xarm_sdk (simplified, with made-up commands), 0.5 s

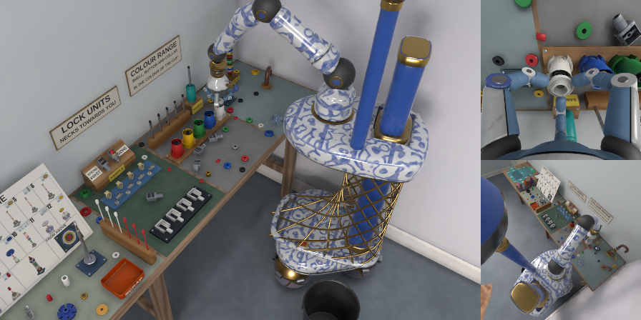R 542 -42 88, 1 0 -100, 71 70 1, 37, tips 0 -28 129, 23 13 129, -23 13 129. Base. Camera -87 1408 1376, 24 -65 -72, -94 -34 0
arm.set_servo_cartesian([542.0, -42.2, 87.8, 179.6, 0.2, 134.5])
arm.set_gripper_position(224)
arm.move_thumb(0.0, -27.7, 128.5)
arm.move_index(22.9, 12.9, 128.6)
arm.move_middle(-22.8, 13.1, 128.7)
base.move(0.0, 0.0, 0.0)

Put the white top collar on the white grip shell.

arm.set_servo_cartesian([541.2, -42.6, 91.1, 179.7, 0.1, 134.6])
arm.set_gripper_position(221)
arm.move_thumb(0.0, -26.7, 130.1)
arm.move_index(23.9, 13.8, 130.5)
arm.move_middle(-23.7, 13.3, 130.8)
